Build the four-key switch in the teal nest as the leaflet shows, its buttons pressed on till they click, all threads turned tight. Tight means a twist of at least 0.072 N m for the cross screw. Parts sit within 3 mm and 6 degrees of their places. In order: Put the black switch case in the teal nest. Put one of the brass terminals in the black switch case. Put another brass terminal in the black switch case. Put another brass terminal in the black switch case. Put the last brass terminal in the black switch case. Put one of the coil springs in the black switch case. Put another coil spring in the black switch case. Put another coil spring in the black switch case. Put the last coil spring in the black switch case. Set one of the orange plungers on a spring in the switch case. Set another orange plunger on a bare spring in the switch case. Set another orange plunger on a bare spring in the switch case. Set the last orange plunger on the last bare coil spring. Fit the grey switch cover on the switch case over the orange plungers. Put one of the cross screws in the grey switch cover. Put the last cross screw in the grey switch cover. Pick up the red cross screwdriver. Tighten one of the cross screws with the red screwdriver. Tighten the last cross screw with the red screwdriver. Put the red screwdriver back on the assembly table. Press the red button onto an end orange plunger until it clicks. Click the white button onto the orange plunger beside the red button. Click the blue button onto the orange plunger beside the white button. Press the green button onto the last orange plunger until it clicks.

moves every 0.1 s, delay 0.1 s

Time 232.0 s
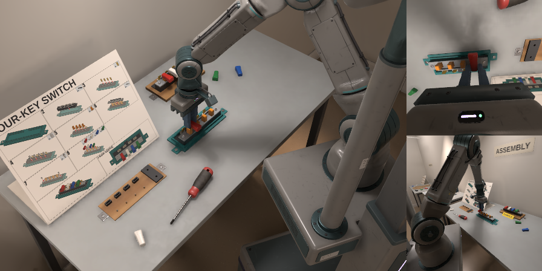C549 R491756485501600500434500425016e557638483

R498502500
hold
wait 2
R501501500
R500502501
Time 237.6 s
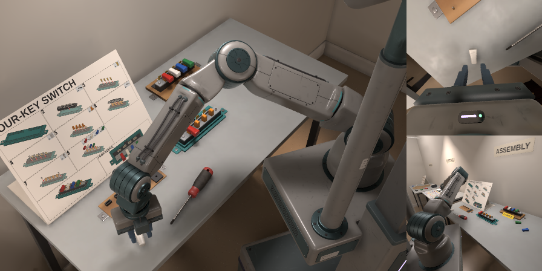C549 R462762394501600500592499539030e516674456

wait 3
R500508501
R499516501500499500500
R500521501
R500519500
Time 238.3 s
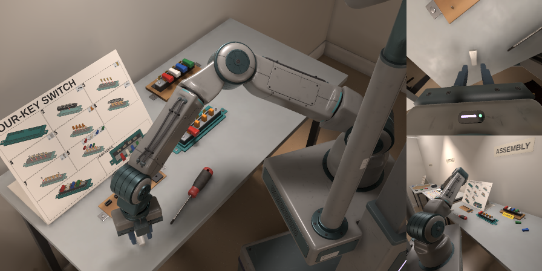C549 R462765394501600500592499540030e515675455

R500514500e496510501
R500509500
R500505501
R501502500
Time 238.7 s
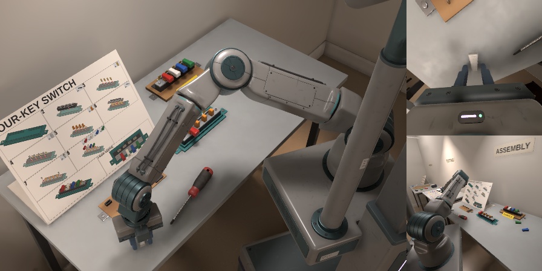C549 R461771394501600500592499540030e514679456

hold
R500500500
R500500500500500500470
hold
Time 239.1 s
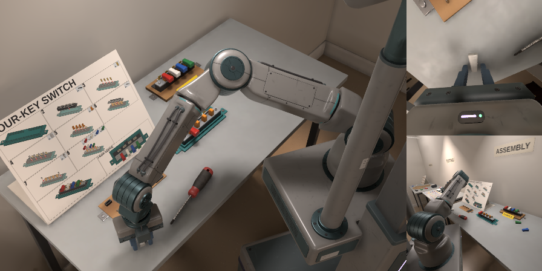C549 R462772394501600500592499540030e514679455

hold
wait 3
R500493501500501500500
R501485504500504500500
R505475516500512500500
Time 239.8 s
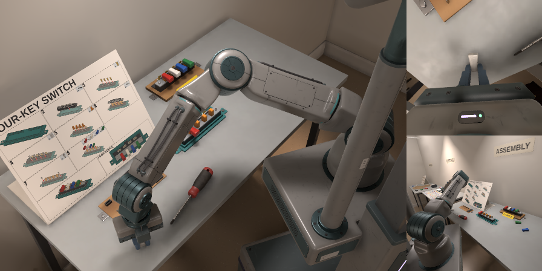C549 R462771394501600500592499540016e514679455

R511471530499521500500
R516475547499532500500
R519483557500540499500
R520489560500544499500e530469533
